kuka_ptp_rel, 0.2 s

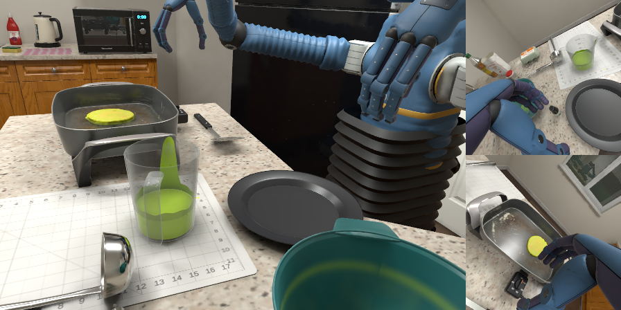R joints 103 28 -65 91 -113 101 -125, 801 -74 258, -9 -1 -100, 100 0 -9, 75, tips 15 -4 143, 23 86 142, 6 86 142, -10 87 137. L joints 91 70 -48 106 80 -103 53, 647 499 257, -10 -21 -97, -93 -34 17, 75, tips 15 4 142, 23 -86 142, 6 -86 142, -10 -87 137. Torso joints 266. Camera 1023 836 371, -35 -84 -42, -93 36 4

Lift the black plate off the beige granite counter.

R: PTP_REL {A1 1.38, A2 -2.17, A3 -2.43, A4 -0.07, A5 2.23, A6 -0.30, A7 3.51}
R: GRIP(63.6)
R: SET_thumb({thumb_x 0.1, thumb_y 0.0, thumb_z -0.2})
R: SET_index({index_x 0.0, index_y -7.8, index_z 0.0})
R: SET_middle({middle_x 0.0, middle_y -6.1, middle_z 0.0})
R: SET_ring({ring_x 0.0, ring_y -7.0, ring_z 0.0})
L: PTP_REL {A1 -0.98, A2 0.54, A3 -0.06, A4 -0.40, A5 0.81, A6 -0.94, A7 6.86}
L: GRIP(62.4)
L: SET_thumb({thumb_x -0.9, thumb_y -0.2, thumb_z -0.7})
L: SET_index({index_x 0.0, index_y 7.0, index_z 0.0})
L: SET_middle({middle_x 0.0, middle_y 7.2, middle_z 0.0})
L: SET_ring({ring_x 0.0, ring_y 7.4, ring_z 0.0})
